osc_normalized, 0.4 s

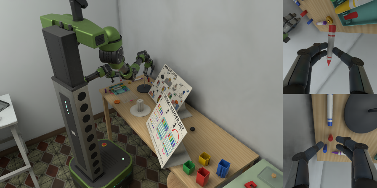R 698 28 76, 0 0 -100, -100 10 0, 30, tips 0 -24 145, 12 23 146, -12 23 146. L 480 205 102, 87 2 -48, -34 74 -58, 10, tips 0 15 144, 12 -13 146, -12 -13 146. Base. Camera -747 -1263 1169, 60 58 -56, 68 -73 -3

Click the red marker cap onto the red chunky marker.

[0.000, 0.003, -0.106, 0.000, 0.000, 0.000, 0.52, 0.000, 0.000, 0.000, 0.000, 0.000, 0.000, 0.000, 0.000, 0.000, 0.000, 0.000, 0.000, 0.000, 0.000, 0.000, 1.00, 0.000, 0.001, 0.010, 0.000, 0.000, 0.000, 0.000, 0.009, -0.002, 0.000, 0.000, 0.000]
